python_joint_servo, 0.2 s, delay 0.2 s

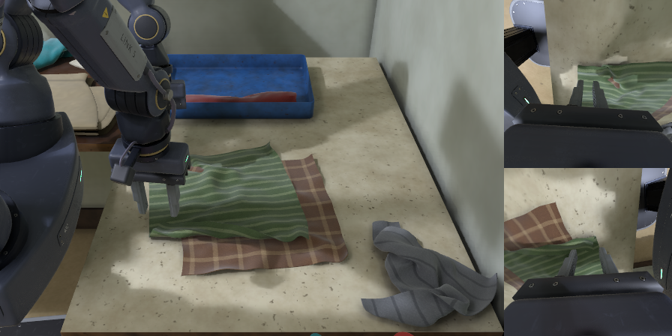R joints -19 35 9 128 -41 30 -11, 321 -52 62, 2 8 -100, -97 24 0, 42. L joints -7 26 -7 133 -4 21 -83, 316 139 58, -1 -27 -96, 100 3 -2, 17. Torso joints 489. Base. Camera 398 -712 611, 9 80 -59, 99 -11 0
right.servo_j([-0.337, 0.617, 0.161, 2.227, -0.719, 0.525, -0.193])
right.gripper.move(0.042)
left.servo_j([-0.126, 0.456, -0.115, 2.329, -0.064, 0.374, -1.456])
left.gripper.move(0.017)
torso.move(0.489)
base.move(0.000, 0.000, 0.000)

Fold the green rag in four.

right.servo_j([-0.460, 0.704, 0.064, 2.194, -0.729, 0.522, 0.023])
left.servo_j([-0.253, 0.567, -0.130, 2.312, -0.059, 0.292, -1.338])
left.gripper.move(0.009)
